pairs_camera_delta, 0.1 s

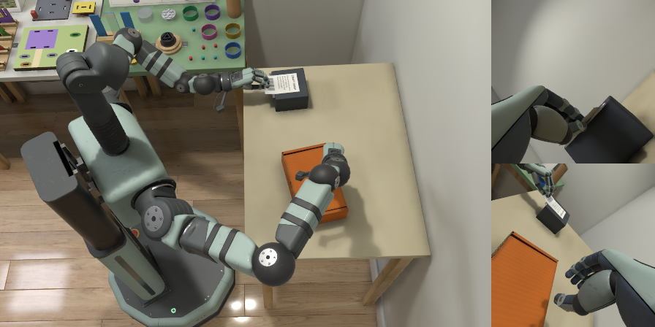R 228 0 1331, 8 39 92, 15 -92 37, 26, tips 12 20 105, 17 59 105, 3 59 105, -11 59 102. L 66 -257 1572, 85 18 50, -52 44 73, 0, tips 13 -34 103, 17 -42 104, 3 -44 105, -10 -42 103. Base. Camera 2155, -5 -47 -88

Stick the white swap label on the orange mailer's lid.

R: position x=+0 y=+0 z=+0 grip=+1 thumb thumb_x=+0 thumb_y=+0 thumb_z=+0 index index_x=+0 index_y=+0 index_z=+0 middle middle_x=+0 middle_y=+1 middle_z=+0 ring ring_x=+0 ring_y=+0 ring_z=+0 | L: position x=+0 y=+2 z=+4 rotation rx=-0.3 ry=-0.9 rz=+0.4 thumb thumb_x=+4 thumb_y=-28 thumb_z=-16 index index_x=-1 index_y=+16 index_z=-9 middle middle_x=+1 middle_y=+11 middle_z=-6 ring ring_x=+1 ring_y=+7 ring_z=-4 | base forward=+0 left=+0 turn_left=+0.0
